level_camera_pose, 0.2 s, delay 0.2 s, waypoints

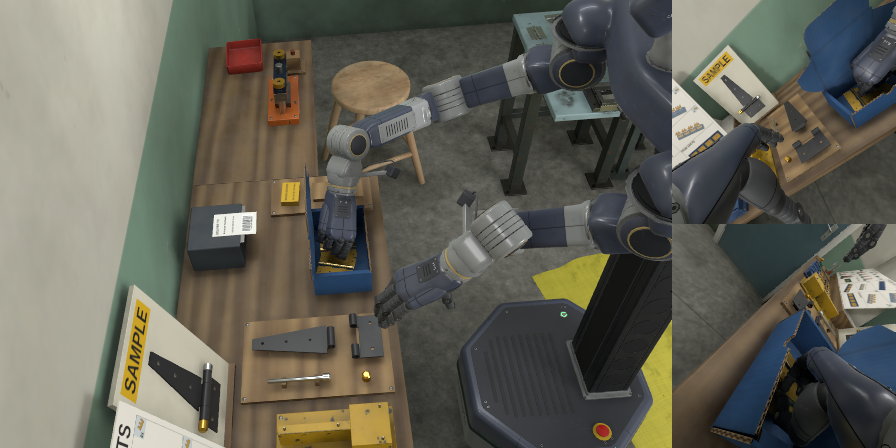R -56 1099 856, -26 97 -1, 5 0 -100, 0, tips 17 35 107, 19 53 108, 7 46 63, -10 43 56, -22 42 51. L 87 946 611, 0 100 0, 100 0 5, 96, tips 15 12 123, 21 -106 124, 4 -106 125, -13 -107 122, -28 -104 102. Base. Camera 1102, -4 76 65, 100 5 0
R486775464474597499505500400000t500500500i500500500m500500500r500500500l500500500 L522737403500600500600500505096t500500500i500500500m500500500r500500500l500500500 B500500500

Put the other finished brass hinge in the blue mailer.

R486775464474597499505500400007t500495500i499508501m500500502r500498502l500500501 B500499500
